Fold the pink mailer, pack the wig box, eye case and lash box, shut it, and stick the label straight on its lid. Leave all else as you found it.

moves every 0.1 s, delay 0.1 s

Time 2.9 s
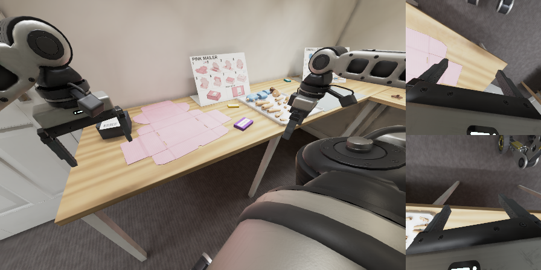C538 R578571347500600500428500430110e609515282 L439559310501600500428501431110e411533250 E456538

hold
R500497500 L500497500
R500490500e500491500 L500490500e500491500
R500482500e500482500 L500482500e500482500
R500477500e500478500 L500477500e500477500
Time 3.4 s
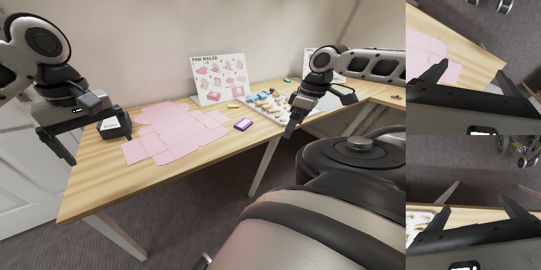C538 R578570347500600500428500430110e609516282 L439558310501600500428501431110e411534250 E456538

R500476500e500478500 L500476500e501477500
R500476500e500478500 L500476500e501477500
R500481500e500479500 L500481500e500480500
R500489500e500483500 L500489500e499487499
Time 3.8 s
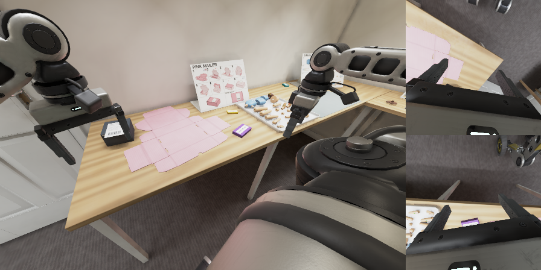C538 R578569347500600500428500430110e609516282 L439558310501600500428501431110e411533250 E456538

R500497500 L500497500
hold
hold
L500499500
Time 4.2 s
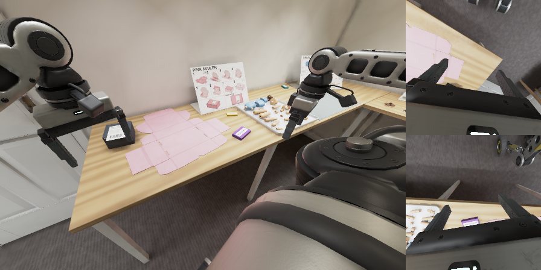C538 R578571347500600500428500430110e609514282 L439559310501600500428501431110e411533250 E456538

hold
E508502
E531507
E564515
E597523
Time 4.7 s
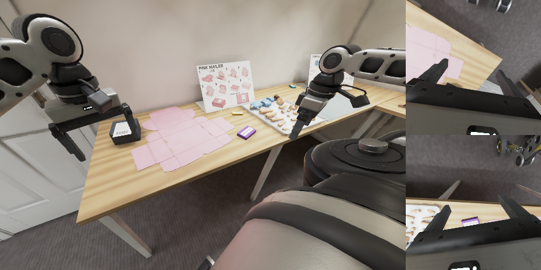C539 R586570341500600500423500436110e612514274 L444559314501600500423501436110e412533256 E460539

E618528
E622529
E608525
E578518
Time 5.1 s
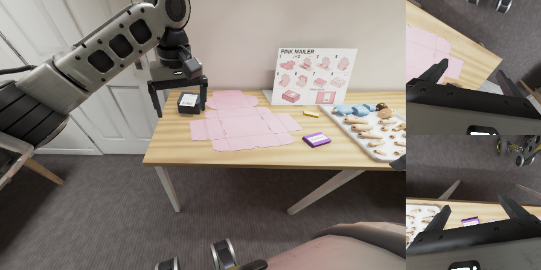C546 R629568289500600500402500479110e620512217 L491556331501600500402501479110e435530295 E488546

hold
hold
hold
hold
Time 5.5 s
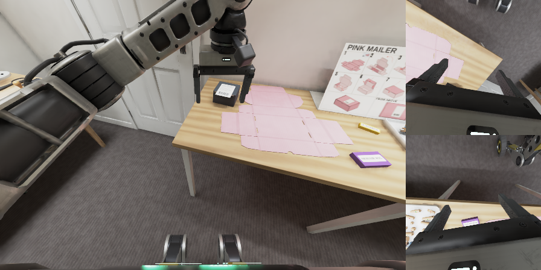C548 R638567262500600500400500500110e615511193 L512556331501600500400501500110e450529307 E500549

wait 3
B500500499
B500500493
B500500485
B500500477
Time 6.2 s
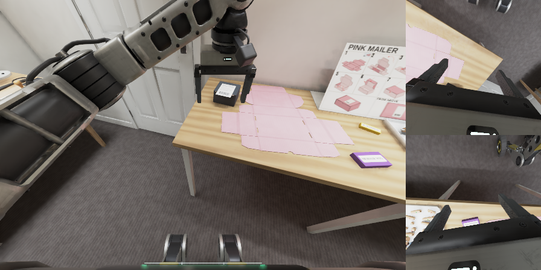C548 R638567261500600500400500500110e615511193 L512556331501600500400501500110e450529307 E500549

R500500499 B500500469
L501500500 B500500461
B500500454
R501500499 B500500447
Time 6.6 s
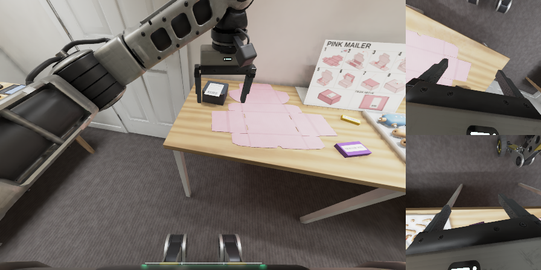C548 R638567261500600500400500500110e615511193 L512556331501600500400501500110e450529307 E500549

B500500441
B500500436
B500500431
B500500427
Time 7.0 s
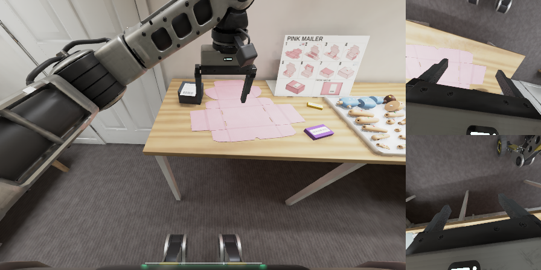C548 R638567261500600500400500500110e615511193 L512556331500600500400500500110e450529307 E500549

B500500424
R500500499 L501500500 B500500421
B500500419
B500500418
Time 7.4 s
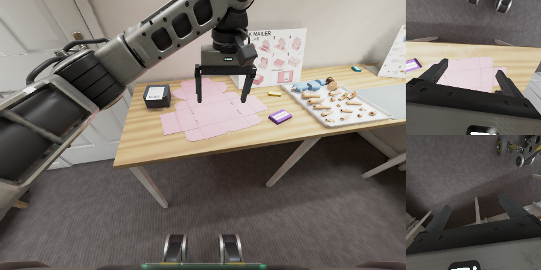C548 R638567261500600500400500500110e615511192 L512556331500600500400500500110e451529307 E500549

B500500418
B500500419
B500500420
B500500422
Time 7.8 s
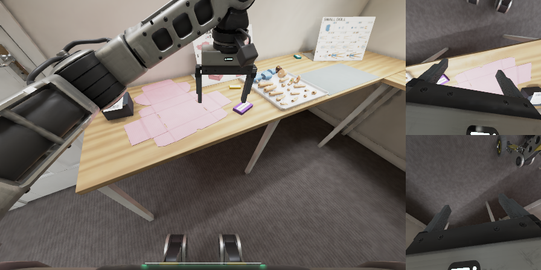C548 R638567261500600500400500500110e614511192 L512556331500600500400500500110e451529307 E500549

B500500426
B500500431
B500500435
R500500501 B500500440
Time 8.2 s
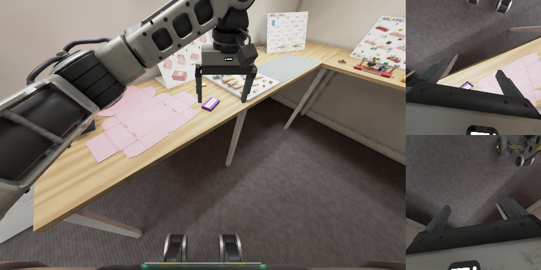C548 R638567261500600500400500500110e614511192 L512556331500600500400500500110e451529307 E500549

B500500446
L499500500 B500500453
B500500460
B500500468
